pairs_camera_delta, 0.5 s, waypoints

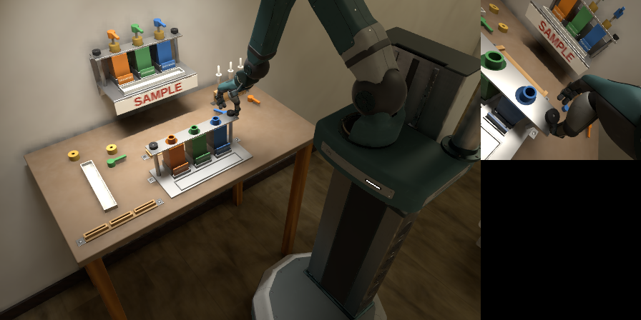R -42 -176 1287, -1 73 68, -68 -50 53, 50, tips 6 15 124, 21 80 125, 4 80 125. Base. Camera 1720, 2 -74 -67

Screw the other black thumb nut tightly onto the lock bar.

position x=+7 y=+10 z=-12 rotation rx=+9.7 ry=-7.6 rz=-16.8 grip=+3 thumb thumb_x=+9 thumb_y=-2 thumb_z=+1 | base forward=+0 left=+0 turn_left=+0.0
